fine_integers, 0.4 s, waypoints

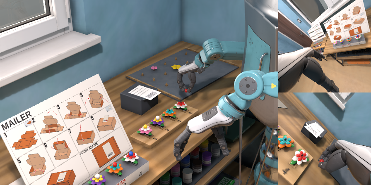R 286 -316 83, 0 -1 -100, 70 -71 0, 7, tips 15 35 124, 24 58 125, 7 57 125. L 408 387 293, 0 1 -100, -99 12 0, 96, tips 15 12 123, 21 -106 124, 4 -106 125. Base. Camera 654 1257 971, -9 -87 -49, -99 13 -4
28613,-31581,8260,29033,11856,-15,713,1538,3550,12389,2367,5788,12497,657,5738,12498,40842,38721,29309,-20833,23460,55,9600,1521,1198,12310,2118,-10567,12423,410,-10621,12529,0,0,0

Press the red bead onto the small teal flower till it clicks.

35016,-24110,8824,28526,13137,-62,0,1553,4126,12213,2303,5489,12399,634,5493,12394,40850,38734,29350,-20829,23459,45,9600,1521,1198,12310,2118,-10567,12423,410,-10621,12529,9,15,-2
